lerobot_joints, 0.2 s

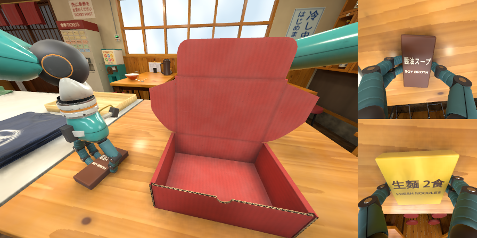R joints 71 52 -71 63 73 -64 -45, 621 -338 19, 26 -7 -96, 27 96 0, 105, tips 0 -60 147, 12 63 147, -12 62 147. L joints 78 49 -82 99 -101 74 -55, 444 148 16, 0 1 -100, -53 -85 -1, 52, tips 0 34 145, 12 -35 146, -12 -35 146. Torso joints 483. Base. Head -9 29. Camera 198 -13 266, 87 -13 -48, -15 -99 0
{"right_j1.pos": 70.9, "right_j2.pos": 52.3, "right_j3.pos": -70.5, "right_j4.pos": 63.4, "right_j5.pos": 73.3, "right_j6.pos": -63.9, "right_j7.pos": -45.3, "right_grip.pos": 83, "right_thumb_x.pos": 0.0, "right_thumb_y.pos": -59.5, "right_thumb_z.pos": 146.9, "right_index_x.pos": 11.5, "right_index_y.pos": 62.7, "right_index_z.pos": 146.6, "right_middle_x.pos": -11.5, "right_middle_y.pos": 61.8, "right_middle_z.pos": 147.4, "left_j1.pos": 77.6, "left_j2.pos": 49.4, "left_j3.pos": -82.4, "left_j4.pos": 98.8, "left_j5.pos": -101.0, "left_j6.pos": 74.0, "left_j7.pos": -54.7, "left_grip.pos": 41, "left_thumb_x.pos": 0.0, "left_thumb_y.pos": 34.1, "left_thumb_z.pos": 144.6, "left_index_x.pos": 11.5, "left_index_y.pos": -35.0, "left_index_z.pos": 145.8, "left_middle_x.pos": -11.5, "left_middle_y.pos": -35.0, "left_middle_z.pos": 145.8, "t1.pos": 483.0, "forward.pos": 0.0, "left.pos": 0.0, "turn_left.pos": 0.0, "pan.pos": -8.7, "tilt.pos": 28.5}

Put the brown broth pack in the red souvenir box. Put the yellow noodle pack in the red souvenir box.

{"right_j1.pos": 71.1, "right_j2.pos": 51.9, "right_j3.pos": -71.0, "right_j4.pos": 63.2, "right_j5.pos": 72.6, "right_j6.pos": -64.2, "right_j7.pos": -44.9, "right_grip.pos": 71, "right_thumb_x.pos": 0.0, "right_thumb_y.pos": -41.5, "right_thumb_z.pos": 148.0, "right_index_x.pos": 11.5, "right_index_y.pos": 47.6, "right_index_z.pos": 148.7, "right_middle_x.pos": -11.5, "right_middle_y.pos": 41.8, "right_middle_z.pos": 149.4, "left_j1.pos": 77.7, "left_j2.pos": 49.3, "left_j3.pos": -82.4, "left_j4.pos": 98.8, "left_j5.pos": -101.1, "left_j6.pos": 74.1, "left_j7.pos": -54.7, "left_grip.pos": 30, "left_thumb_x.pos": 0.0, "left_thumb_y.pos": 24.5, "left_thumb_z.pos": 143.7, "left_index_x.pos": 11.5, "left_index_y.pos": -26.0, "left_index_z.pos": 144.9, "left_middle_x.pos": -11.5, "left_middle_y.pos": -26.2, "left_middle_z.pos": 145.0, "t1.pos": 482.7, "forward.pos": -0.1, "left.pos": 0.1, "turn_left.pos": 0.0, "pan.pos": -8.7, "tilt.pos": 28.5}
